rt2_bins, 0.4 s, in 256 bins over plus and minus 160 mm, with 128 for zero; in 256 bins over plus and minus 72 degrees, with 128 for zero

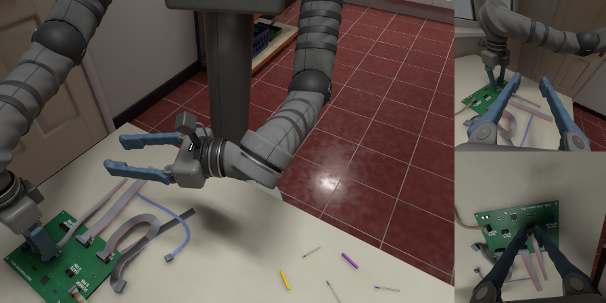R 690 -246 41, 1 -1 -100, -39 -92 1, 16. L 569 -95 199, -5 -98 -17, -100 4 6, 44. Camera 913 159 593, -69 -13 -71, -17 98 -1

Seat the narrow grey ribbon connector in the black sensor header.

0 128 128 126 128 128 128 254 128 128 128 128 128 128 165
